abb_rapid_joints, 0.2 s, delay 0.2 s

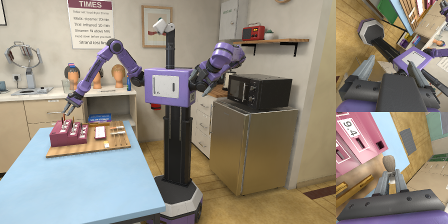R joints 148 11 -34 114 14 2 108, 474 -563 119, 40 -44 -80, 30 -76 57, 21. L joints 150 47 26 74 44 -143 48, 450 324 357, -39 -58 -72, -19 -71 67, 94. Torso joints 742. Base. Camera 1437 611 516, -88 -40 -27, -41 91 1
T_ROB_R: MoveAbsJ [148.2,10.8,-33.9,113.8,14.1,2.0,107.8], vmax, fine, tool0;
T_ROB_R: g_MoveTo 20.8;
T_ROB_L: MoveAbsJ [150.4,46.9,26.2,73.6,44.5,-142.9,48.5], vmax, fine, tool0;
T_ROB_L: g_MoveTo 94.0;
Set_torso [742.1];
Set_base [0.0,0.0,0.0];

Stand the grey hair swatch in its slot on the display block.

T_ROB_R: MoveAbsJ [154.9,15.1,-21.9,130.4,10.3,43.2,116.1], vmax, fine, tool0;
T_ROB_R: g_MoveTo 0.0;
T_ROB_L: MoveAbsJ [150.4,46.9,26.2,73.6,44.4,-142.8,48.4], vmax, fine, tool0;
